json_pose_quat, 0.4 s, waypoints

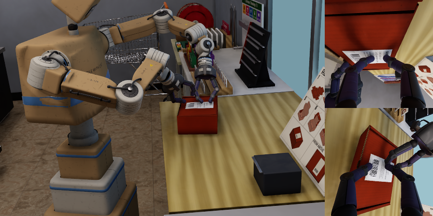R 436 125 118, 37 61 -70, 76 24 61, 29, tips 0 -24 146, 0 22 147. L 508 153 97, 6 -55 -83, 100 9 1, 20, tips 0 18 146, 0 -18 147. Base. Camera 734 -1489 669, -23 91 -34, 97 22 -7
{"right": {"position": [0.436, 0.125, 0.118], "rotation": [0.002, 0.482, 0.787, 0.386], "gripper": 0.029, "thumb": [0.000, -0.024, 0.146], "index": [0.000, 0.022, 0.147]}, "left": {"position": [0.508, 0.153, 0.097], "rotation": [0.216, 0.646, 0.707, -0.190], "gripper": 0.020, "thumb": [0.000, 0.018, 0.146], "index": [0.000, -0.018, 0.147]}, "base": [0.000, 0.000, 0.000]}

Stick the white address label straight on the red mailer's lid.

{"right": {"position": [0.432, 0.118, 0.125], "rotation": [0.002, 0.481, 0.787, 0.386], "thumb": [0.000, -0.023, 0.146]}, "left": {"position": [0.506, 0.151, 0.086], "rotation": [0.208, 0.645, 0.711, -0.189], "gripper": 0.022, "thumb": [0.000, 0.021, 0.147], "index": [0.000, -0.019, 0.148]}, "base": [0.001, 0.000, 0.000]}
